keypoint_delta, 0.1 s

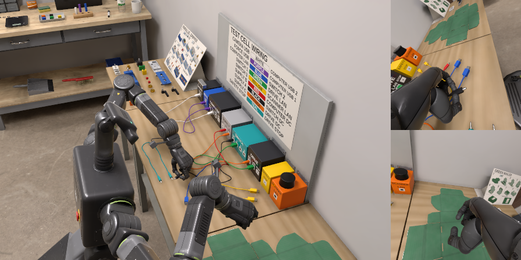R 140 941 799, 4 97 25, 99 0 -16, 8, tips 18 30 107, 18 64 108, 7 43 74, -10 41 66, -22 39 60. L -69 1125 1180, -10 99 -6, -75 -3 66, 0, tips 17 -37 105, 19 -57 107, 7 -45 63, -10 -43 56, -22 -42 51. Base. Camera 1183, 0 59 81, 100 0 0

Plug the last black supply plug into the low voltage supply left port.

R500500500t500500500i500500500m500500500r500500500l500500499 L509491526497499494501500500t504481489i504519486m500500500r500500500l501501501 B500500500
